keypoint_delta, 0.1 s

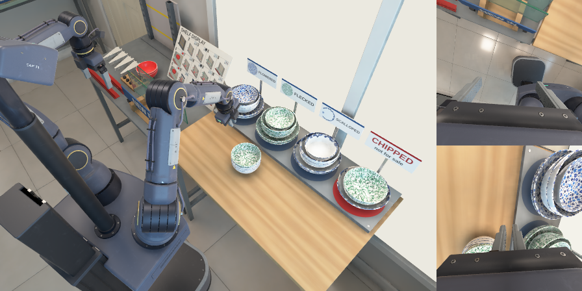R 10 943 891, 18 95 25, 57 -31 76, 12. L -492 701 906, 0 100 0, 83 0 -56, 110. Base. Camera 1084, -4 78 63, 100 5 0

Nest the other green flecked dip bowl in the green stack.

R488505453501501496505501493 L500500499499500501499500501 B500500500
